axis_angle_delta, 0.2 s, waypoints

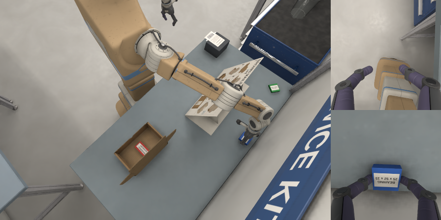R 303 -719 23, 4 -17 -99, 97 24 0, 52, tips 0 -34 146, 0 35 146. L 373 153 120, 17 4 -98, 22 -98 0, 54, tips 0 36 146, 0 -35 146. Base. Camera -188 -656 1049, 19 30 -93, 83 -55 -1

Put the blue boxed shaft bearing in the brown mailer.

right position: 0.0 0.3 3.0; rotation: 0.64 0.07 0.76 3.7; gripper: 3.6; thumb: 0.0 1.0 -0.2; index: 0.0 -1.6 -0.3
left position: 0.0 0.0 0.0; gripper: 5.5; thumb: 0.0 0.0 0.0; index: 0.0 0.0 0.0
